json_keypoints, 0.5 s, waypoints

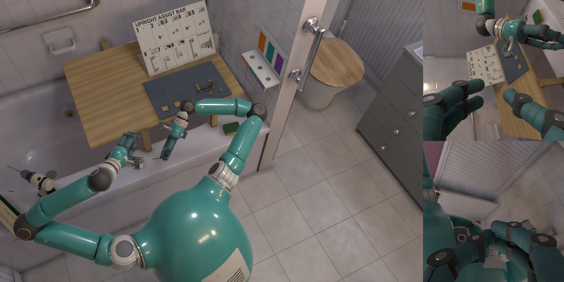R 340 -135 980, -26 80 -54, 54 -34 -77, 0, tips 0 -6 145, 12 5 146, -12 4 146. L 364 -30 1185, 46 -80 -39, -20 34 -92, 22, tips 0 20 145, 12 -19 146, -12 -19 146. Base. Camera -339 237 2329, 38 -36 -85, -67 -75 2
{"right": {"points": [372.3, -231.1, 1044.3, 335.1, -131.6, 987.7, 345.9, -138.3, 972.3], "thumb": [0.0, -5.9, 144.8], "index": [11.5, 4.8, 145.9], "middle": [-11.5, 4.4, 146.2]}, "left": {"points": [309.5, 66.3, 1231.2, 360.1, -22.7, 1165.2, 368.4, -36.8, 1203.9], "thumb": [0.0, 20.1, 145.5], "index": [11.5, -18.8, 146.4], "middle": [-11.5, -19.3, 146.1]}, "base": [0.0, 0.0, 0.000]}

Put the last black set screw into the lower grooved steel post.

{"right": {"points": [372.4, -231.3, 1044.1, 335.3, -131.7, 987.6, 346.0, -138.5, 972.1], "thumb": [0.0, -4.4, 144.2], "index": [11.5, 3.2, 144.8], "middle": [-11.5, 3.0, 145.6]}, "left": {"points": [300.3, 53.2, 1208.2, 305.2, -47.5, 1139.8, 329.0, -59.7, 1172.5], "thumb": [0.0, 20.4, 145.3], "index": [11.5, -19.1, 146.5], "middle": [-11.5, -19.4, 146.0]}, "base": [-0.2, 0.1, 0.000]}
